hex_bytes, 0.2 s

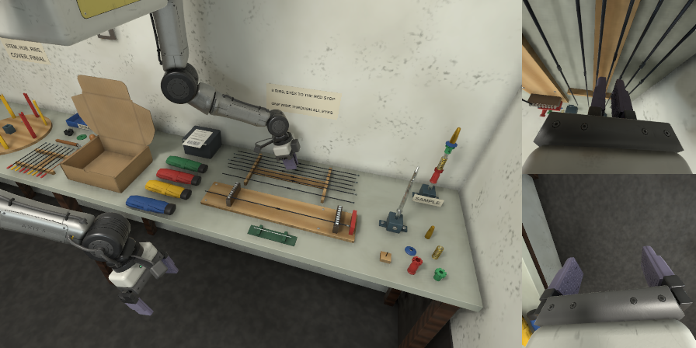R -238 644 356, 40 91 -14, -32 0 -95, 94. L 108 693 861, 34 94 -11, 32 0 95, 13. Base. Camera 742, 0 65 76, 100 1 0

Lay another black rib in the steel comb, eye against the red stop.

800800800800800800000849801897800800800DBE800800800
